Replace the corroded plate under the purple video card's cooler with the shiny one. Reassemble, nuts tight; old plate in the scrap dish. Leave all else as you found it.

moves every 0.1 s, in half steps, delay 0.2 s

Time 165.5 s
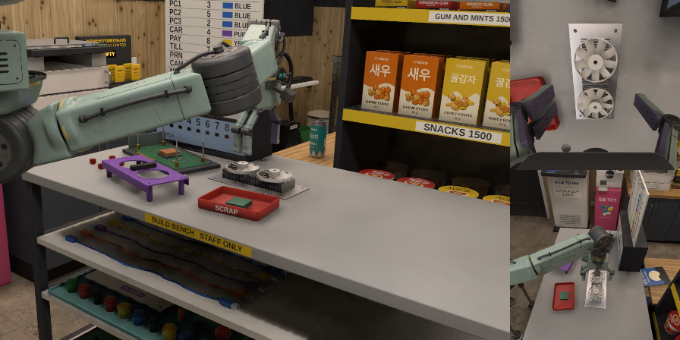C517 R505582557500600500560500580112e491533468

R500550500e506520497
R500550500e506522497
R501548499e506524497
R500542500e504518499
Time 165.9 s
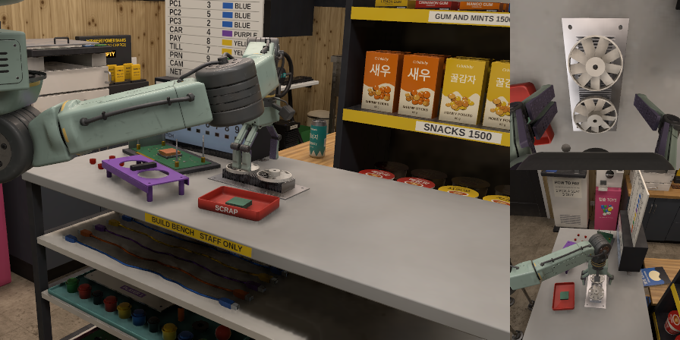C517 R505592557500600500560500580112e492538468

R500532500
R500520500
R500510500
hold
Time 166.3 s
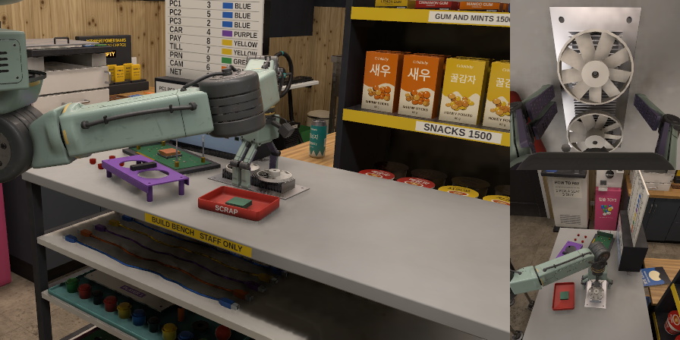C517 R505601557500600500560500580112e493541468

hold
R500500500500500500476
hold
hold
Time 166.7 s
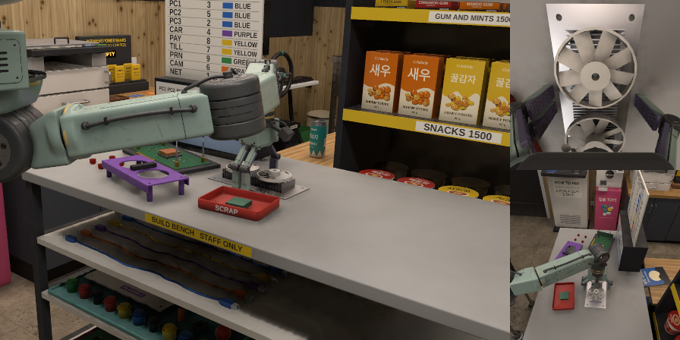C517 R505601557500600500560500580112e493542467

hold
hold
R501506501
hold
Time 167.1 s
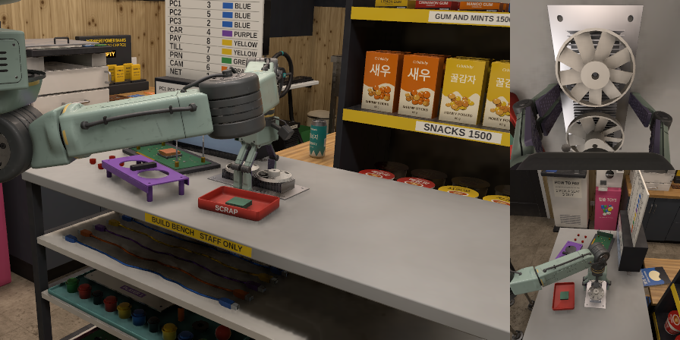C517 R505600557500600500560500580100e493541468

hold
hold
hold
R501492501
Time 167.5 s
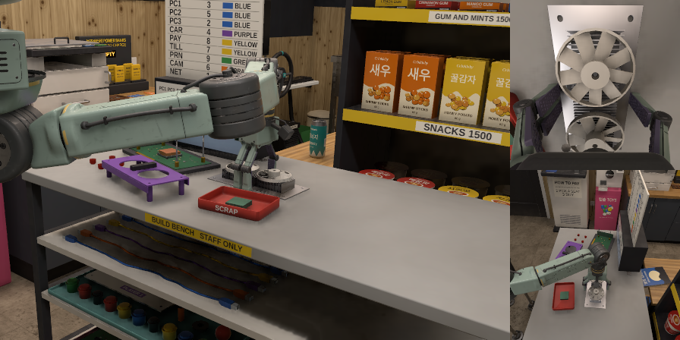C517 R505600557500600500560500580100e493541468

R501474501
R500436500500504500500
R497404500500506500500e488452508
R488390508500508500500e484442515
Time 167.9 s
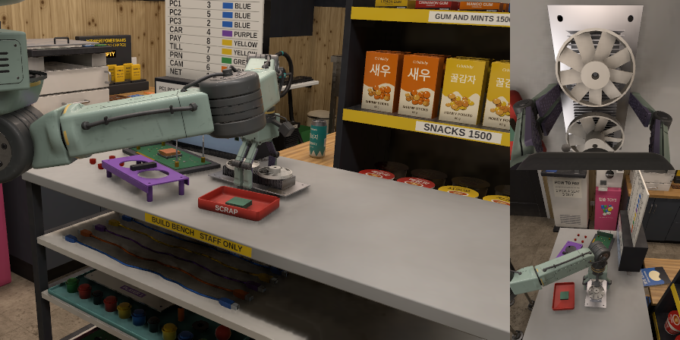C517 R506594557500600500561500579100e492539468

R475400520500510500500e482446525
R449432539500510500500e485460539
R426466553500508500500e487476550
R413490562500508500500e487486556
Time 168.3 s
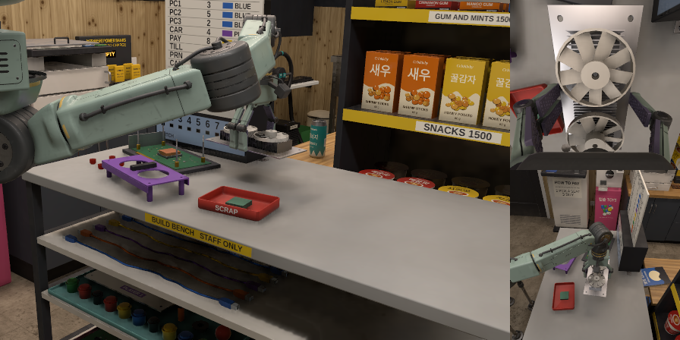C517 R500575561500600500566500575100e489528473

R411496566500508500500e485490563
R413498565500508500500e482492566
R413498562500508500500e479492566
R412498563500508500500e475492567
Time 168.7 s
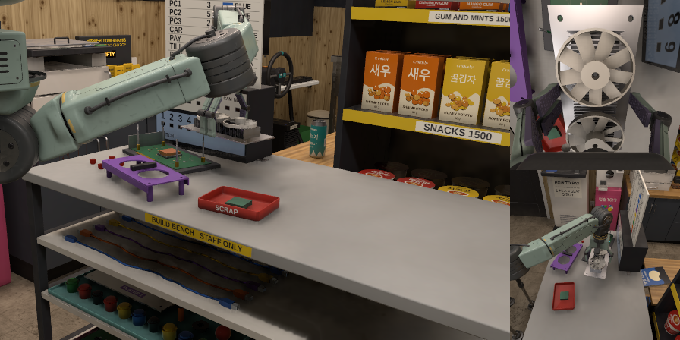C517 R479574577500600500571500570100e486526486

R413498565501508501500e471492568
R414498564501506501500e468494568
R413500562501506501500e465498571
R419512557500508500500e465504565
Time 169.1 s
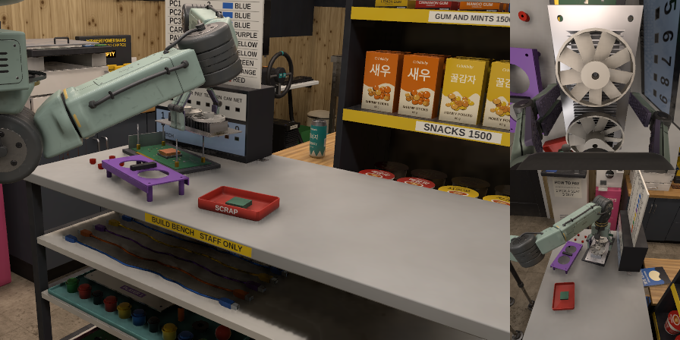C517 R461574590500600500575500566100e480524501

R432526550501508499500e470510556
R458520531e482508533
R487506509501502501500e495502510
hold
